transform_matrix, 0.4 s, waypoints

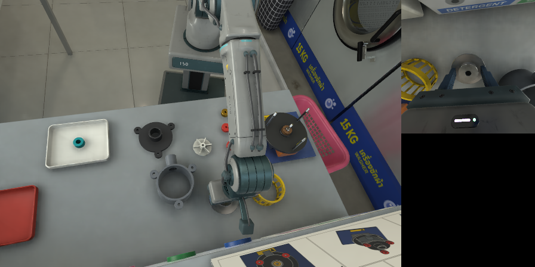R 701 90 835, -1 0 -100, 26 -96 -1, 59. Camera 844 -38 1463, -46 7 -88, -6 99 11
matrix: 0.965 0.263 -0.008 0.701 0.263 -0.965 0.004 0.090 -0.007 -0.006 -1.000 0.835; gripper: 0.059

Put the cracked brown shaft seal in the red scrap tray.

matrix: 0.965 0.264 -0.010 0.683 0.264 -0.965 0.007 0.106 -0.007 -0.010 -1.000 0.890
